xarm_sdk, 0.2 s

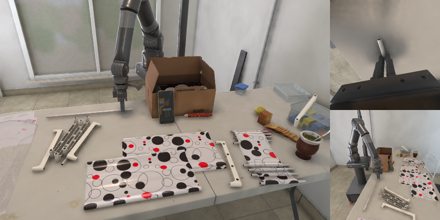R 407 371 21, 0 0 -100, 26 97 0, 8. Camera 736 1415 662, -42 -75 -51, -88 47 3
arm.set_servo_cartesian([407.4, 370.9, 20.7, 179.9, 0.2, 164.8])
arm.set_gripper_position(65)

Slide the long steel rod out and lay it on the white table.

arm.set_servo_cartesian([407.4, 370.9, 13.4, 179.9, 0.3, 164.8])
arm.set_gripper_position(0)
